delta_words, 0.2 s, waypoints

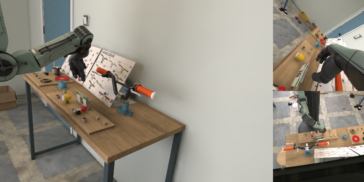R -267 317 1044, 21 96 18, -62 -1 79, 48, tips 19 23 149, 31 89 150, 9 90 150, -13 48 80. Base. Camera 498, 4 33 94, 99 -11 0

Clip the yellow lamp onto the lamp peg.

R left 45 down 28 away 5 tipaway 1 ccw 1 tipright 2 open 1t500500500i500500500m500500500r500500499 B500500500
